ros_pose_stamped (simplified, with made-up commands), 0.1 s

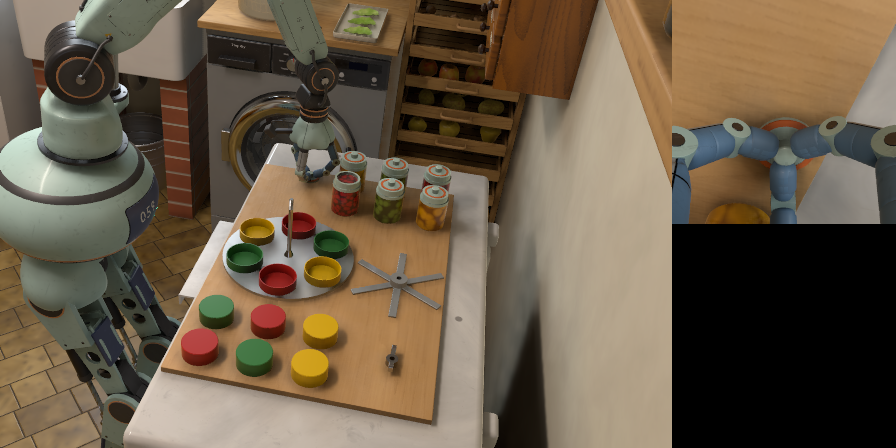R 386 212 17, 0 0 -100, 21 98 0, 11, tips 0 -13 132, 12 7 132, -13 7 132. Base. Camera 632 -1138 885, -10 80 -59, 98 18 8
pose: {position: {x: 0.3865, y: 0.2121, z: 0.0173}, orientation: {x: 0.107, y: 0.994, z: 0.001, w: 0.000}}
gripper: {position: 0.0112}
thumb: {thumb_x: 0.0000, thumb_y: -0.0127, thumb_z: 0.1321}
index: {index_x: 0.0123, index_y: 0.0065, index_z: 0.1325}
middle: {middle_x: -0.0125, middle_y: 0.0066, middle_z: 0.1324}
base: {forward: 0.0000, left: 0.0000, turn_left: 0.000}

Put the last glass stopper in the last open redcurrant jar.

pose: {position: {x: 0.3840, y: 0.2116, z: 0.0336}, orientation: {x: 0.107, y: 0.994, z: 0.001, w: -0.001}}
gripper: {position: 0.0000}
thumb: {thumb_x: 0.0000, thumb_y: -0.0078, thumb_z: 0.1286}
index: {index_x: 0.0027, index_y: 0.0018, index_z: 0.1258}
middle: {middle_x: -0.0028, middle_y: 0.0017, middle_z: 0.1266}
base: {forward: 0.0001, left: 0.0001, turn_left: 0.000}
